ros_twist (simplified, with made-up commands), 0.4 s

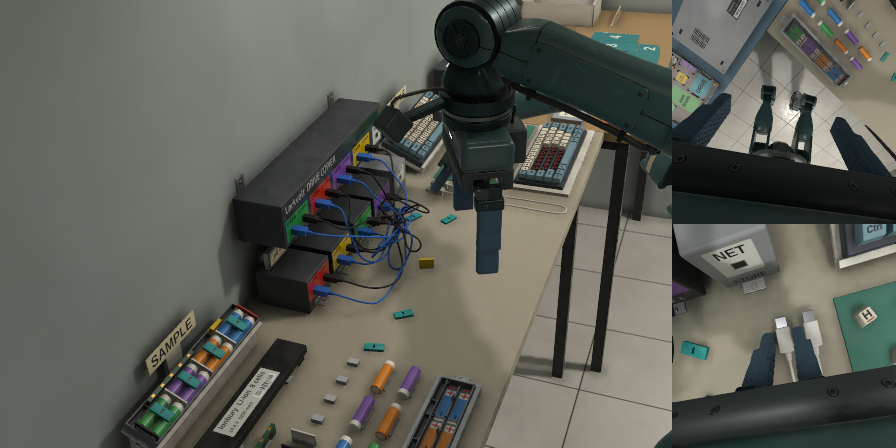R 350 -779 27, 43 -25 -87, -50 -86 0, 21. L 454 102 466, 0 0 -100, 0 -100 0, 110. Base. Camera 602 806 915, -1 -85 -52, -100 6 -7

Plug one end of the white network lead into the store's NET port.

right_twist: {linear: {x: 0.000, y: 0.000, z: -0.022}, angular: {x: 0.00, y: 0.00, z: 0.00}}
right_gripper: {position: 0.021}
left_twist: {linear: {x: 0.000, y: 0.000, z: 0.000}, angular: {x: 0.00, y: 0.00, z: 0.00}}
left_gripper: {position: 0.110}
cmd_vel: {linear: {x: 0.000, y: 0.000}, angular: {z: 0.000}}
